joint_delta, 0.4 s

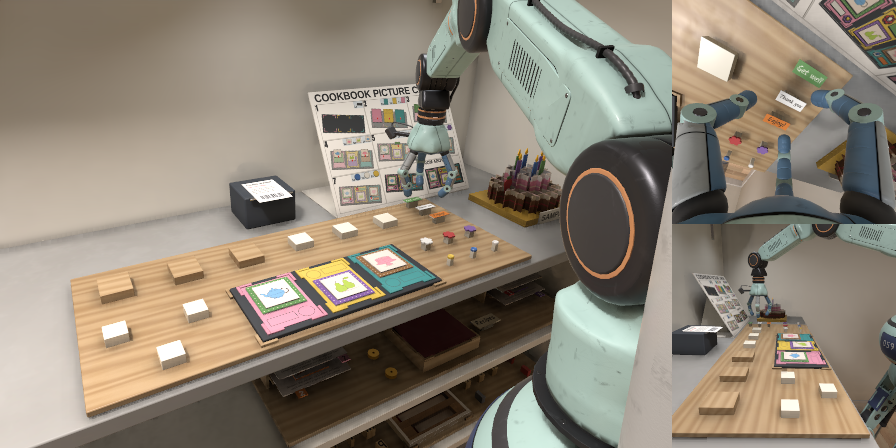R joints 42 58 53 6 64 61, 479 -452 81, -1 1 -100, -26 -97 0, 69, tips 0 -43 146, 37 21 146, -37 22 146. Torso joints 280. Base. Camera -57 387 460, 62 -65 -44, -71 -70 2

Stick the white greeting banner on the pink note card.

R499504504498489502499t500499500i500500500m499500501 B500500500
